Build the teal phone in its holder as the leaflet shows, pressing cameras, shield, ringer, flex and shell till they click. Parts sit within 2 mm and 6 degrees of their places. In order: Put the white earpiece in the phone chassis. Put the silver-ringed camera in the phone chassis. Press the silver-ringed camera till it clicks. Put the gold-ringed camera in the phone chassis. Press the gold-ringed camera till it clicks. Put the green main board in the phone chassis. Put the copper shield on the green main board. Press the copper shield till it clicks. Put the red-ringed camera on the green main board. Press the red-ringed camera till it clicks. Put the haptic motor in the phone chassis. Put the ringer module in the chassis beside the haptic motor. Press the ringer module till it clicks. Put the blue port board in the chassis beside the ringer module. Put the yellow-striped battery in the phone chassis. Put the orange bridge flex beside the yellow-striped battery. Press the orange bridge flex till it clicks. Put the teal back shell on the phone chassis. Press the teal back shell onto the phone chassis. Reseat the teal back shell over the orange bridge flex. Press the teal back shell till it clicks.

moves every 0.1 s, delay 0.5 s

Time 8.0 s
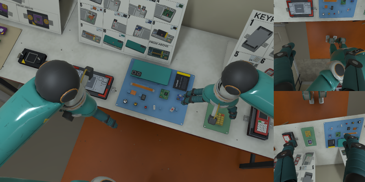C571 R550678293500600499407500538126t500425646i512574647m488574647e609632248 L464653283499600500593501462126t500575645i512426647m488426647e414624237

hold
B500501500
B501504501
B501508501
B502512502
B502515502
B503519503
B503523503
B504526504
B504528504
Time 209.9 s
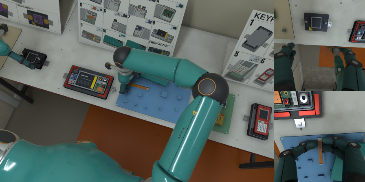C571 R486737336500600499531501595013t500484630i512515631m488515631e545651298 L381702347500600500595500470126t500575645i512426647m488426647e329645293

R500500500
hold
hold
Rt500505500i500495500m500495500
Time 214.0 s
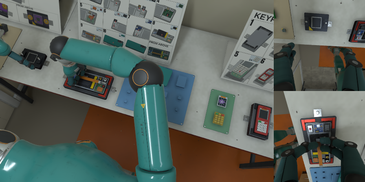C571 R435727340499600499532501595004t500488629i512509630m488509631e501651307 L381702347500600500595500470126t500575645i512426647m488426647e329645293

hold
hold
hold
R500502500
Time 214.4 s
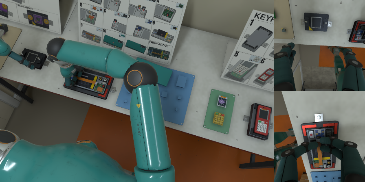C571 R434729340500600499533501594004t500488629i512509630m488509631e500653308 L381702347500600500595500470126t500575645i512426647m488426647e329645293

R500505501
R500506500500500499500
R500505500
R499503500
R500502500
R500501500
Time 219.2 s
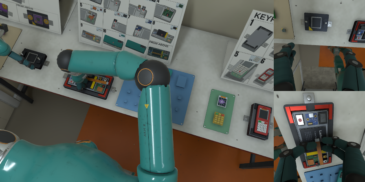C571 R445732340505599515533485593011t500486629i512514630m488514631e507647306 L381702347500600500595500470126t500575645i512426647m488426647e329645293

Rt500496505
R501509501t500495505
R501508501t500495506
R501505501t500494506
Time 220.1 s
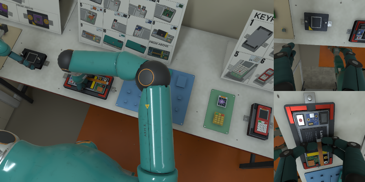C571 R445733340504599514533486593010t500487628i512514630m488514631e508648306 L381702347500600500595500470126t500575645i512426647m488426647e329645293

R499503500490496503500t500498501
R498504500490494503500t500499500e501513504
R499503500494495502500t500499499e500507502
R499502500
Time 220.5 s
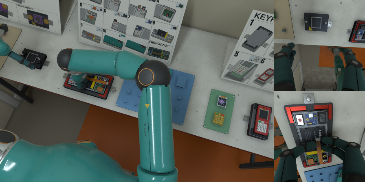C571 R445731341504599512533487593014t500483633i512514630m488514631e508648306 L381702347500600500595500470126t500575645i512426647m488426647e329645293

Rt500500499
hold
Rt500501499
Rt500502499
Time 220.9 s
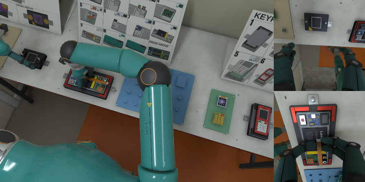C571 R444732340500600500527500596014t500483632i512514630m488514631e509652308 L381702347500600500595500470126t500575645i512426647m488426647e329645293

hold
hold
Rt500505499i500495500m500495500
hold
Rt500505500i500495500m500495500
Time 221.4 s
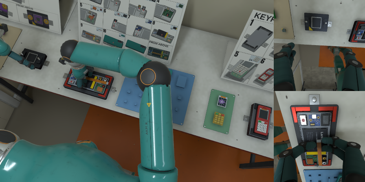C571 R444732340500600500527500596013t500484630i512514630m488514631e509652308 L381702347500600500595500470126t500575645i512426647m488426647e329645293

Rt500504500i500495500m500495500
Rt500500499i500499499m500499499
Rt500501498i500498498m500498498
hold
Rt500503498i500498499m500498499
Rt500503499
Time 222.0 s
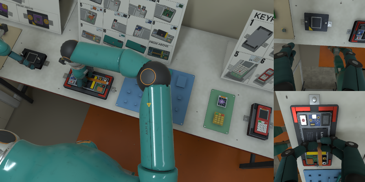C571 R444732340500600500527500596005t500488630i512510631m488510631e509652308 L381702347500600500595500470126t500575645i512426647m488426647e329645293

hold
R500499500
R500497500
R500495500
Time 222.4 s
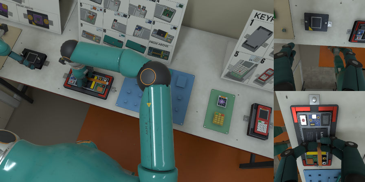C571 R444732340500600500527500596006t500487630i512510630m488510631e509652308 L381702347500600500595500470126t500575645i512426647m488426647e329645293

R500494500
R498494500
R493496500500501500500
R487498500
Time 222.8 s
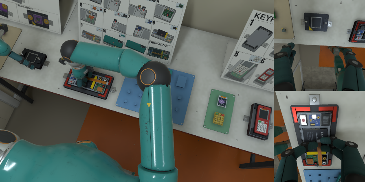C571 R444732340500600500527500596005t500488630i512510631m488510631e509652308 L381702347500600500595500470126t500575645i512426647m488426647e329645293

R483499499500502500500
R483499499
R484500499500501500500
R488501500500501500500
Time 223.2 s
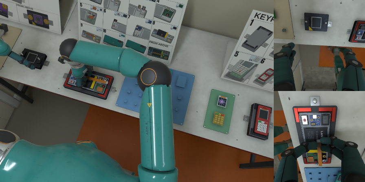C571 R443729340500600500527500596005t500488630i512510631m488510631e508651307 L381702347500600500595500470126t500575645i512426647m488426647e329645293

R493501500500502500500
R497501500
R499500500
hold
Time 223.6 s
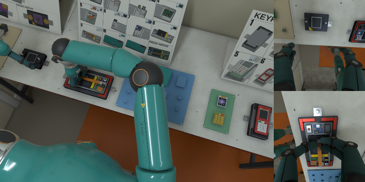C571 R436729340500600500529500596005t500488630i512510631m488510631e501653308 L381702347500600500595500470126t500575645i512426647m488426647e329645293

hold
hold
hold
R501503500
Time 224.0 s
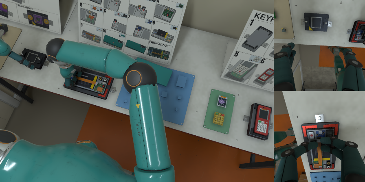C571 R433729340500600500531500595005t500488630i512510631m488510631e499653308 L381702347500600500595500470126t500575645i512426647m488426647e329645293

R501506500
R500506500
R500505500
R500503500
R500502500500499499500
hold
R500500500500500500500
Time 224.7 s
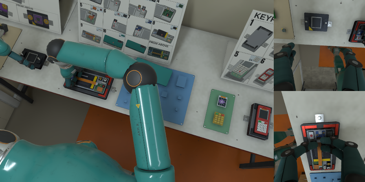C571 R434731340500600500531500595005t500488630i512510631m488510631e499654308 L381702347500600500595500470126t500575645i512426647m488426647e329645293

Re499498500
hold
hold
R500501500
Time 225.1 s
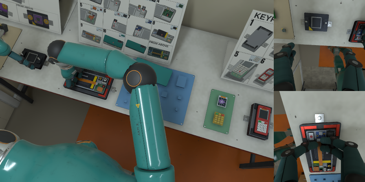C571 R434732340501600500530500595004t500488630i512510631m488508630e499655308 L381702347500600500595500470126t500575645i512426647m488426647e329645293

hold
hold
Rt500501499i500499500
Rt500499500i500499500
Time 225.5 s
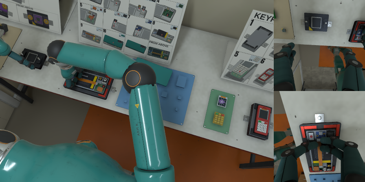C571 R434732340500600500531500595004t500488630i512510631m488508630e499654308 L381702347500600500595500470126t500575645i512426647m488426647e329645293

Rt500498500i500502500m500502500
Rt500497500i500503500m500503500
Rt500496500i500506500m500507500
Ri500504500
hold
Rm500502501
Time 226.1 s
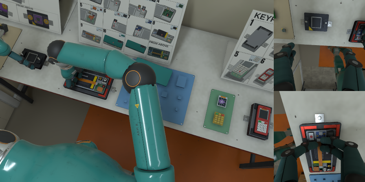C571 R434732340500600500531500595005t500488630i512510631m488508630e499654308 L381702347500600500595500470126t500575645i512426647m488426647e329645293

hold
hold
R500499500
R500497500
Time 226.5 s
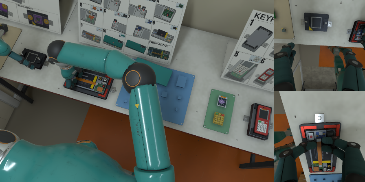C571 R434732340500600500531500595014t500484630i512515631m488514630e499654308 L381702347500600500595500470126t500575645i512426647m488426647e329645293

R500495500
R500494500
R500495500
hold
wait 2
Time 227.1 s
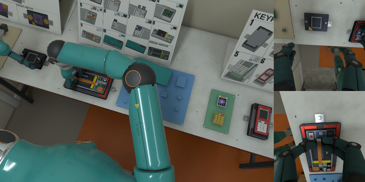C571 R434731340500600500531500595015t500483630i512515631m488515631e499654308 L381702347500600500595500470126t500575645i512426647m488426647e329645293

hold
hold
R506498500502500499500
R512496501505500499500
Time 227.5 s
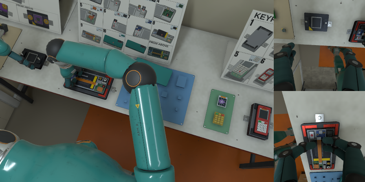C571 R434730340500600500531500595015t500483630i512515631m488515631e499653307 L381702347500600500595500470126t500575645i512426647m488426647e329645293

R515496501506500499500
R516499500505500498500e512486496
R516501500505500498500e511489497
R515501500506500498500e513491497
R511503500505500499500e509494498
R506503500503500499500e503497499
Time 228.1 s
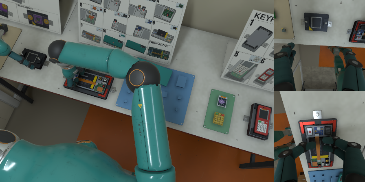C571 R438729340502600505531494595015t500483630i512515631m488515631e503650307 L381702347500600500595500470126t500575645i512426647m488426647e329645293

R502504500e500500500
R500505500e500501500
R500507500
R500508500
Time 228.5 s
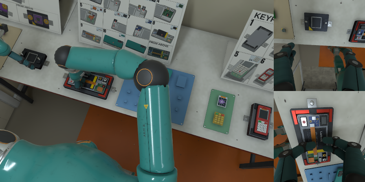C571 R444729341504599513530486594015t500483630i512515631m488515631e507646306 L381702347500600500595500470126t500575645i512426647m488426647e329645293

R500507500
R500509501
R500510501
R501510502t500497504
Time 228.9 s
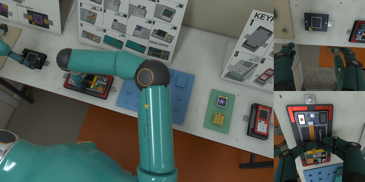C571 R445731341505599514530485594015t500483629i512515631m488515631e507646306 L381702347500600500595500470126t500575645i512426647m488426647e329645293

R501509502
Rt500496506
hold
Rt500495507
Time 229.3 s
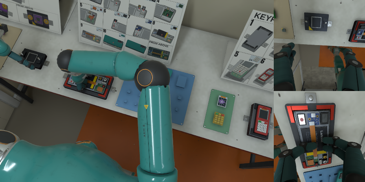C571 R444733340504599514530485594013t500486626i512515631m488515631e507647306 L381702347500600500595500470126t500575645i512426647m488426647e329645293

R501508502t500494507 Lt500496500i500504500m500504500
R501504502t500494508 Lt500488500i500512500m500512500
R501499502t500493508 Lt500488500i500512500m500512500
R500494501 Lt500490500i500511500m500511500
R501489500t500494505 L502500500500499500500t500493500i500511500m500511500
R507485497 L511501500500495500500t500494500i500511500m500511500
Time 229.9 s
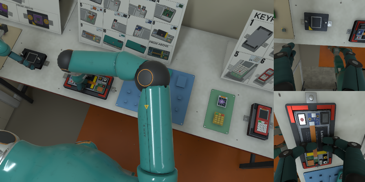C571 R444733340504599514530486594013t500486627i512515631m488515631e507647306 L381702347500600500595500470126t500574646i512427647m488427647e329645293

R514483494500500500500t500502497 L521502499500490500500t500495500i500509500m500509500
R523486490499500501500t500504495e524485493 L530504500499487500500t500494500i500504500m500504500e502563547
R531489487e531485491 L536505501499487500500t500493500i500503500m500503500e514556551
R537490485498500500500t500502498e537487489 L544504500500488501500i500507500m500507500e526536548
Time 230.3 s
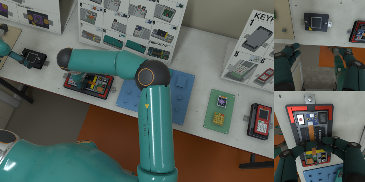C571 R445730341505599514530485594019t500480634i512515631m488515631e508646306 L381702347500600500596500471101t500560646i512442647m488442647e329645294

R542491483498500500500t500501499e541489486 L550505499500488501500t500500499i500501500m500501500e533517542
R545493481498500500500e544490483 L553506499500487500500t500499500i500502500m500502500e536505539
R546494480498500500500e545492480 L553505499500486500500t500499500i500498500m500498500e537497534
R546495481498500500500e544495478 L552506500500486500500t500498500e540492530
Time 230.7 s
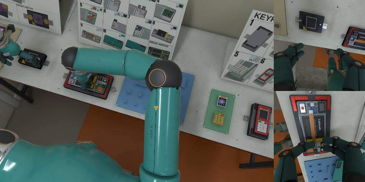C571 R454723337504599514530486594016t500482631i512515631m488515631e518640302 L393704347501600500599499487086t500553646i512450647m488450647e331666311

R546496481498500500500e543497475 L552507500500487500500e542494527
R546496481498500500500e543499472 L552506499500487499500e545498525
R546497480498500500500e541501470 L552506499500486499500e545496522
R546497480498500500500e540503467 L552507500500486500500e547496520
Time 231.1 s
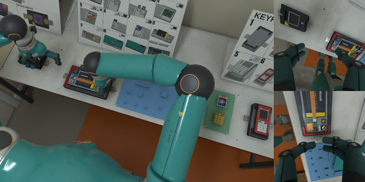C571 R473720328503599511530488595015t500483630i512515631m488515631e537635295 L415706346500600500600500507081t500551646i512453647m488453647e346670328

R546497481498500500500e538505464 L552507500500487500500
R546498481498500500500e536507461 L552508499500487500500
R546498481498500500500e533508459 L551507500500486499500
R546498480498500500500e530510457 L551508500501486499500
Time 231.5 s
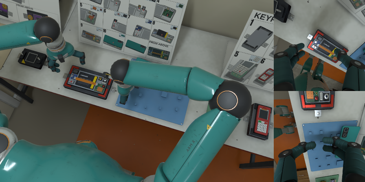C571 R493718320502600509530490595015t500483630i512515631m488515631e555635282 L437709346499600500596501527080t500550646i512452647m488452647e366668339

R546498480498500500500e527512455 L552508500501487500500
R546499481498500500500e524514454 L552509499500487500500
R546499481498500500500 L551509499500487500500
R545499481 L551510500501487499500
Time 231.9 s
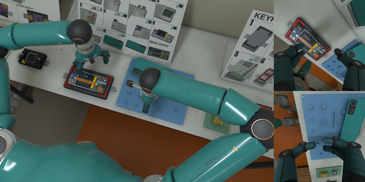C571 R513717311502600507530493595015t500483630i512515631m488515631e571638265 L460712346499600499589501546080t500550646i512452647m488452647e388669345

R545499480498500500500 L551510500501486499500
R542499482 L551511500501486500500
R537499485498501500500 L551512500501487500500
R528499489 L545513500501487499500
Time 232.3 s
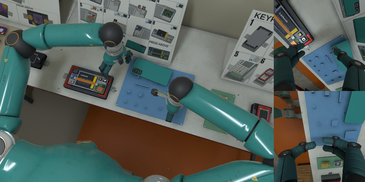C571 R533716302501600505530495595015t500483630i512515631m488515631e582644244 L482716345498600499578502563080t500550646i512452647m488452647e410669345

R519500492498500500500 L537513500501487499500
R511500496 L527512501501487499500
R505500498 L517510500501487500500
R502500500499500500500 L509507501501489500500
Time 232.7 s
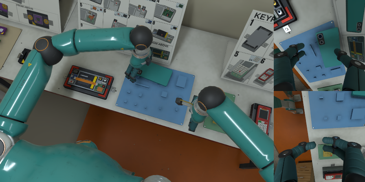C571 R551715294500600503530498595015t500483630i512515631m488515631e585651226 L505720345498600500563502578080t500550646i512452647m488452647e433671337

R501500500 L504505500500494499500
L501503500500498499500
hold
hold
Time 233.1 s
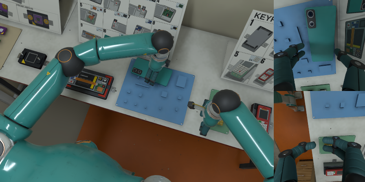C571 R557715292500600501530499595015t500483630i512515631m488515631e586653222 L517726345498600500546501589080t500550646i512452647m488452647e446672329

hold
hold
L499505502
L498509503500499500500
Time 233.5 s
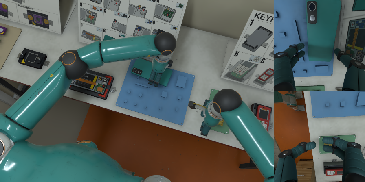C571 R557715292499600500530500595015t500483630i512515631m488515631e586653222 L518727345499600500541500591080t500550646i512452647m488452647e447673329

L498510502
L499508501
L500506501499500499500
L500503500
hold
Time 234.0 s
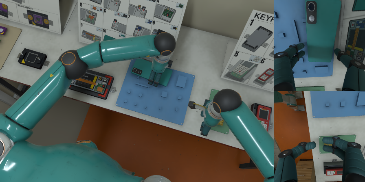C571 R557715292500600500530500595015t500483630i512515631m488515631e586653222 L518729345499600500541500591080t500550646i512452647m488452647e446674329

hold
hold
hold
hold
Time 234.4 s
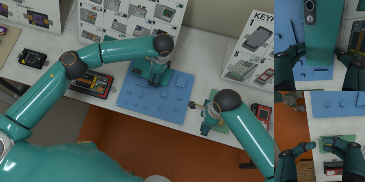C571 R557715292500600500530500595015t500483630i512515631m488515631e586653222 L518731346500600499541501591080t500550646i512452647m488452647e445676330

Lt500495500i500504500m500504500
hold
Li500504500m500504500
Lt500502500i500504500m500499500
Lt500499500i500501500m500502500
Lt500495500i500503500m500504500
Lt500490500i500505500m500507500
hold
Lt500491499i500508499m500508499
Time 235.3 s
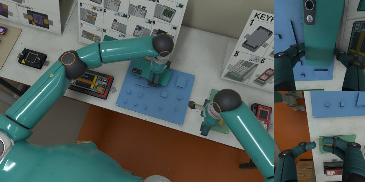C571 R557715292500600500530500595015t500483630i512515631m488515631e586653222 L518731346500600499541501591075t500547646i512455647m488454647e445676330

hold
L500499500t500491499
L500497500
L500494500
L500491500
L500492500
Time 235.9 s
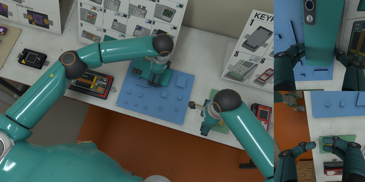C571 R557715292500600500530500595015t500483630i512515631m488515631e586653222 L518731346500600499541501591072t500546646i512456647m488456647e445676330

L500494500
hold
L500499501
hold
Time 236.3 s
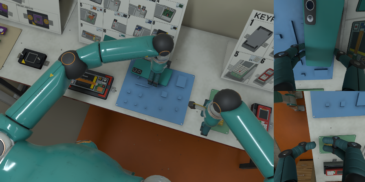C571 R557715292500600500530500595015t500483630i512515631m488515631e586653222 L518730346500600499541501591072t500546645i512456646m488456646e445675330

hold
hold
L490498499500506500500
L479496498500512500500
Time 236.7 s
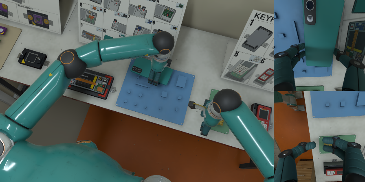C571 R557715292500600500530500595015t500483630i512515631m488515631e586653222 L518728346500600499541501591072t500546645i512456646m488456646e445674330

L471495498500520500500
L469495497500527500500
L468495497499533500500
L468495497499537500500
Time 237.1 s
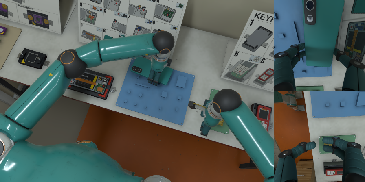C571 R557715292499600500530500595015t500483630i512515631m488515631e586653222 L516727345500600499544501590072t500546645i512456646m488456646e444674331

L468495498499539500500
L467495498500539500500
L467495498500539500500
L468495497500539501500
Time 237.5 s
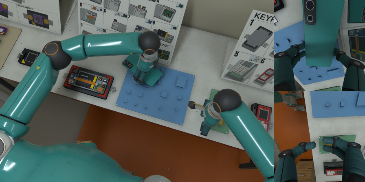C571 R557715292499600500530500595015t500483630i512515631m488515631e586653222 L503725345500600500574500567072t500546645i512456646m488456646e429673339

L468496497499539501500
L468496497499539500500
L468497498499539500500
L468497498500539500500
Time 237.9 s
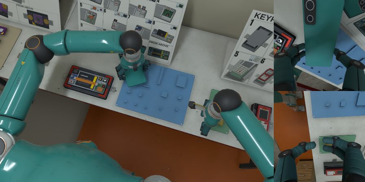C571 R557715292499600500530500595015t500483630i512515631m488515631e586653222 L489723344500600500599500514072t500546645i512456646m488456646e415673344

L468496498500539500500
L467497497500539500500
L468498497500538500500
L468499498499538500500
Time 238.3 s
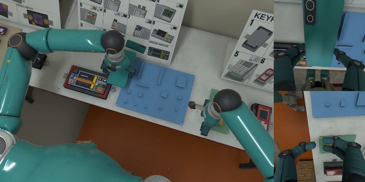C571 R557715292499600500530500595015t500483630i512515631m488515631e586653222 L475721343500600499590500457072t500546645i512456646m488456646e401673346

L468499498499539500500
L468501497500539500500
L468503497500536500500
L469505498500531500500
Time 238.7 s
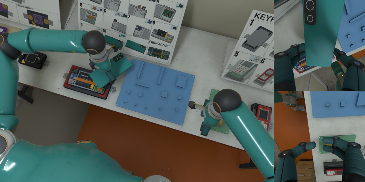C571 R557715292499600500530500595015t500483630i512515631m488515631e586653222 L461720342500600500552500414072t500546645i512456646m488456646e387673345

L477507499500523500500
L487508499500516500500
L494507500499509500500
L498504500499504500500
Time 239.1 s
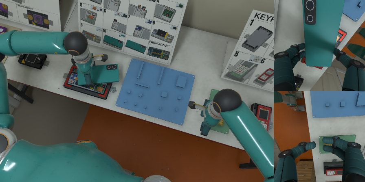C571 R557715292499600500530500595015t500483630i512515631m488515631e586653222 L447720341500600499498499400072t500546645i512456646m488456646e373674343

L500502500
hold
L500500500500500500500
L500500500
